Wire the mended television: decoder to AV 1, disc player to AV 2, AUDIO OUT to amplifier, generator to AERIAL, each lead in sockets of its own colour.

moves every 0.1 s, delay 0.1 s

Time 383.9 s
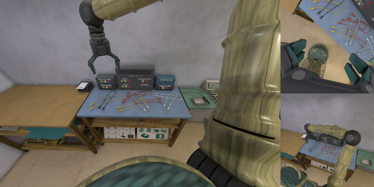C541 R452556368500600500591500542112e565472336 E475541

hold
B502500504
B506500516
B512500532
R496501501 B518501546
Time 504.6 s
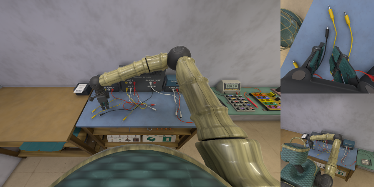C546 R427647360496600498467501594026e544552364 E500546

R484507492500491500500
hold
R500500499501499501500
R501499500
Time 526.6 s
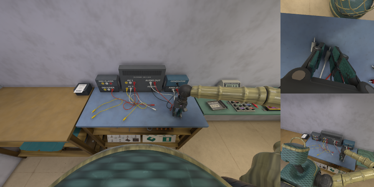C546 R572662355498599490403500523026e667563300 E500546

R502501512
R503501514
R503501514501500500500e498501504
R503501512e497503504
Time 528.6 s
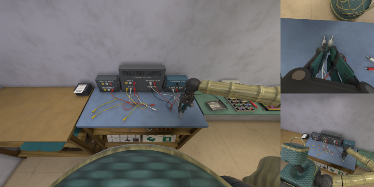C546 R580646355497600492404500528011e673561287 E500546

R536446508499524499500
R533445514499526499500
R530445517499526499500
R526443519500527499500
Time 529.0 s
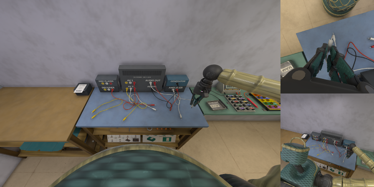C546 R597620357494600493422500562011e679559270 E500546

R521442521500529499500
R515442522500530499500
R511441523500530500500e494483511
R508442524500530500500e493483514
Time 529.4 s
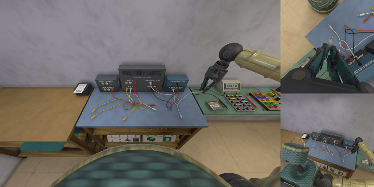C546 R605598365492600495450500586011e678554270 E500546

R506442525500530500500
R503442524500530499500
R502441523500531499500
R501441520500531499500
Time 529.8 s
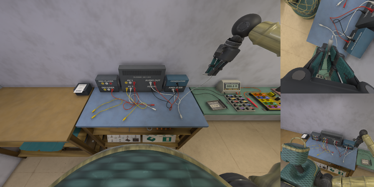C546 R608573375490599499492500600011e674545276 E500546

R499440517500531499500e486472516
R497440514500531499500e485472515
R494439510501530500500e484469512
R491438505501530500500e483467509
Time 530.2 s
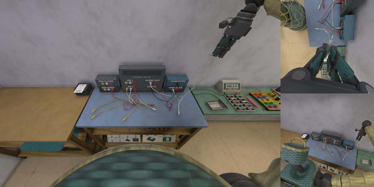C546 R608544383491600503543501590011e667529284 E500546

R488438501500530499500e481465508
R485440497500531499500e481466506
R480443491500531500500
R473451481500531500500
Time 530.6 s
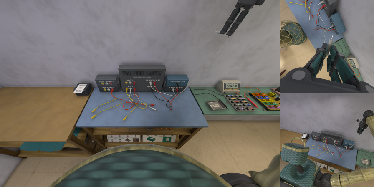C546 R603518383494600507579500562011e659514286 E500546

R466461473500531499500
R459478464500528499500e492479489
R453494458500524500500e497486487
R451508459500520501500e498490489
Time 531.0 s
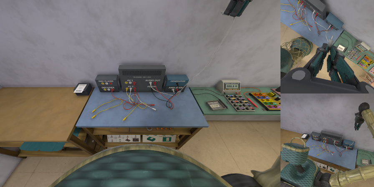C546 R587505370499599510597499523011e655504282 E500546

R448517463499516501500e495489493
R444525474499511501500e491489501
R442532484499507501500e487489509
R444539494e485490517
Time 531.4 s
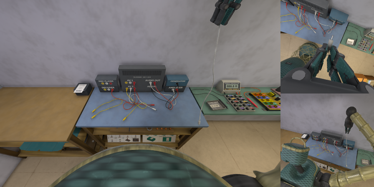C546 R565512357501599510600499502011e651498282 E500546

R447543501e483491522
R449546506e480493525
R450548508e478495528
R453547508e478496529
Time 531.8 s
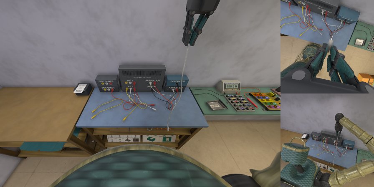C546 R542531357501600509600499500011e641494292 E500546

R458544508e479497528
R469535507e483499522
R480524505e489501515
R490511502
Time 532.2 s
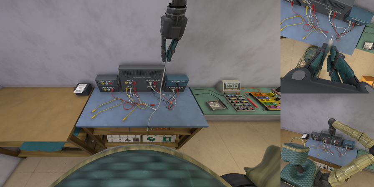C546 R528546360501600509600499500011e635493300 E500546

hold
hold
hold
hold
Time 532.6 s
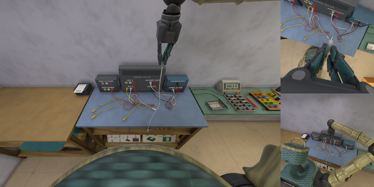C546 R525549360500600510600500500011e633493302 E500546

hold
hold
hold
hold
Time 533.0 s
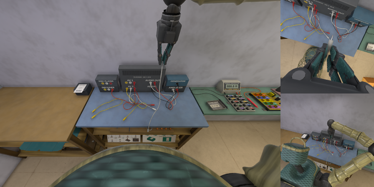C546 R525549360500600509600500500011e633493302 E500546

hold
R499491508
R498480517
R496471524
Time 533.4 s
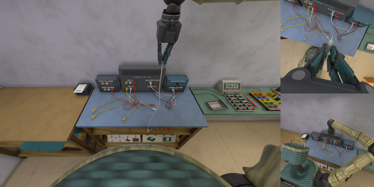C546 R525546363500600509600500501011e631492303 E500546

R494467527e484492508
R493466529e481492511
R490469530e478491512
R481476529e472490515
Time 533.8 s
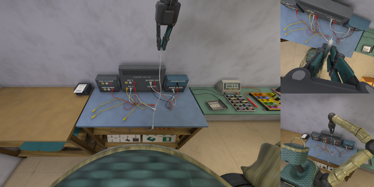C546 R523534373500600509600500500011e626489306 E500546

R472487524e469491518
R466505514e472494517
R464521504e477498516
R466530498e480501515
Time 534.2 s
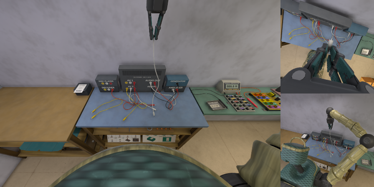C546 R513529383500600509600500500011e613486313 E500546

R466532496e481502515
R467534496e481503515
R470533495e482503514
R476527495e485503511
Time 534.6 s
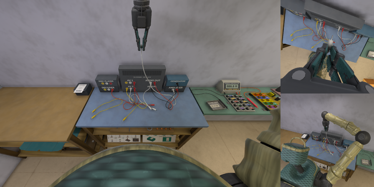C546 R497544381500600509600500500011e602486321 E500546

R482520496e489503509
R490511498
hold
hold
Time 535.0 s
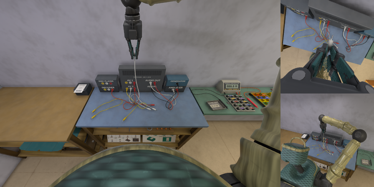C546 R490552380500600509600500500011e599487323 E500546

hold
hold
R499500500
hold
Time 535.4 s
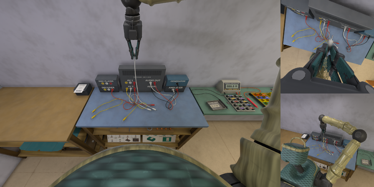C546 R490552380500600509600500500011e599487323 E500546

hold
hold
hold
hold
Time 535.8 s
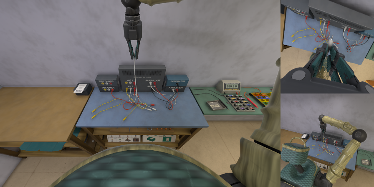C546 R490552380500600509600500500011e599487323 E500546

hold
hold
hold
R493509498
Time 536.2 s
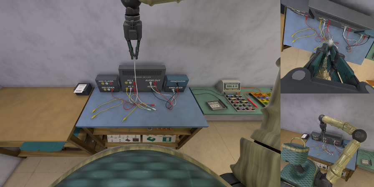C546 R490552380500600509600500500011e599487323 E500546

R484520496
R473535493501500500500e481505514
R465545491e474508519
R461552491e467510521
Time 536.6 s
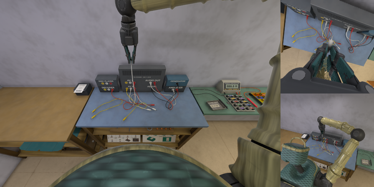C546 R482563378500599510600500500011e590489329 E500546

R460553491e463511521
R460554491e461513521
R460553493501500501500e459515521
R462552500e458518522
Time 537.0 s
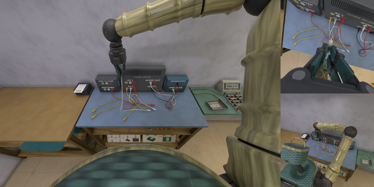C546 R465585375500599510600500500011e573494338 E500546

R464550509e459522522
R464549515e459526522
R465549518e459529520
R465547519e459531518
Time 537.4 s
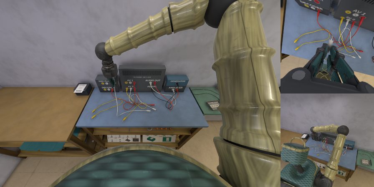C546 R449607379500599510600500500011e555505347 E500546

R465547519502500500500e460533517
R465548520e460535515
R466548520e460536513
R466549520e461539511
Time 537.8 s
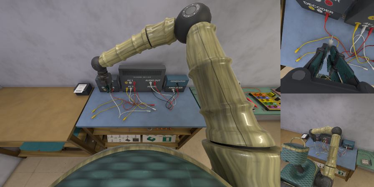C546 R434628387501599511600499500011e537521354 E500546

R468547520e464540509
R477543519e473536507
R488536519e483529505
R496527517e491522504
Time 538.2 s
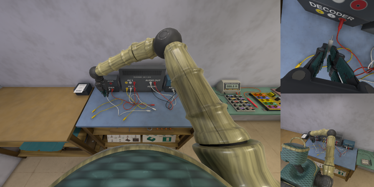C546 R423647395501599511600499500011e524536357 E500546

R499519514501500501500e496515503
R501510508e499508502
Re501503501
hold
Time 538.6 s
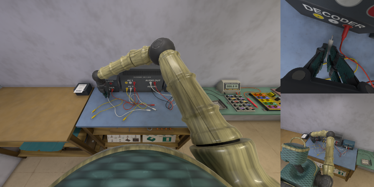C546 R422654399500599512600500500011e523541358 E500546

hold
hold
hold
R496499507
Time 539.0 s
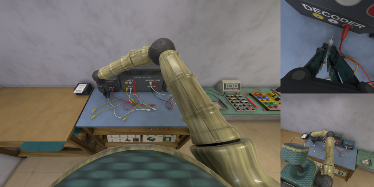C546 R422654399500599512600500500011e523541358 E500546

R493498514
R493499516
R496499514
R498499511501500500500
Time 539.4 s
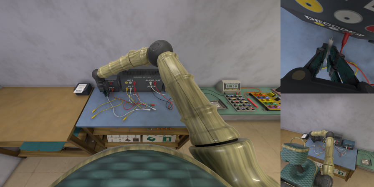C546 R420654405500599511600500500011e520544358 E500546

R500499509e500505501
R500500507501500500500
R500500507
R500499504501500500500
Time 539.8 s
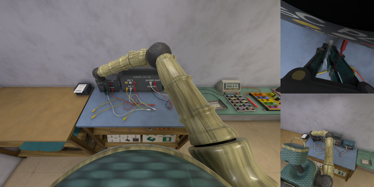C546 R420654408500599512600500500011e520545359 E500546

hold
hold
R500499506502500500500
R500499511
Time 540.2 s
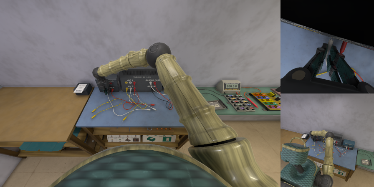C546 R420654409500599513600500500011e519545358 E500546

R500499515503500500500
R500499517
R500499515504499501500
R500499514504499501500
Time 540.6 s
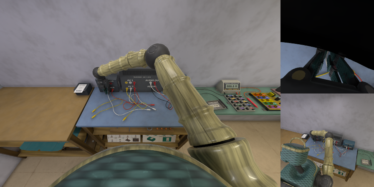C545 R420654411501599512600499499011e518547359 E500546

R500499509503499501500
R500499504502499501500e504498501
R500499503
hold
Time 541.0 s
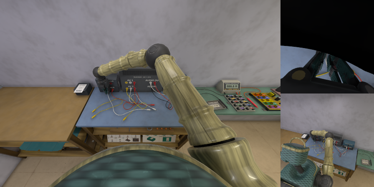C546 R420654410500599512600500500011e519547359 E500546

hold
R500499504501500500515
hold
hold
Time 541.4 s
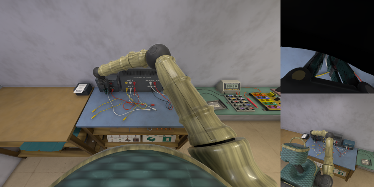C546 R420654411500599512600500500026e519547359 E500546

hold
R500494498
R500484494500499500500
R498480488500491500500
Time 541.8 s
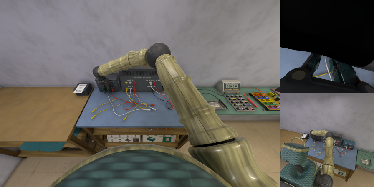C546 R420651410500599513600500501026e520544358 E500546

R494484481499477500500e511493501
R491492478499466500500e512503504
R489499476499460500500e510506504
R488501475499458500500e508509504
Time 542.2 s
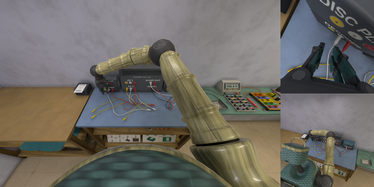C546 R417646402495599512593500537026e523542359 E500546

R488502475499457499500e506513504
R488503475499457499500e504515504
R488503476499457500500e503515504
R488502476500457500500e501514503
